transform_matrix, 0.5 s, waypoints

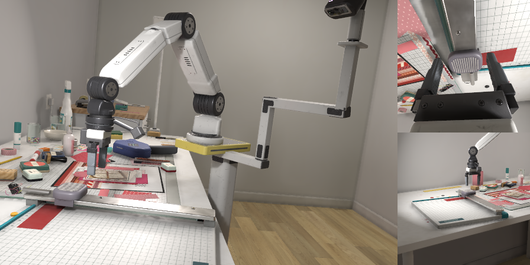R 602 113 995, 0 0 -100, 73 68 0, 68. Camera 1024 853 1209, -71 -69 -13, -70 70 11
matrix: -0.678 0.735 0.004 0.602 0.735 0.678 0.001 0.113 -0.002 0.003 -1.000 0.995; gripper: 0.068

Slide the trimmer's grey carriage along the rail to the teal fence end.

matrix: -0.678 0.735 0.002 0.598 0.735 0.678 0.000 0.117 -0.002 0.001 -1.000 1.023
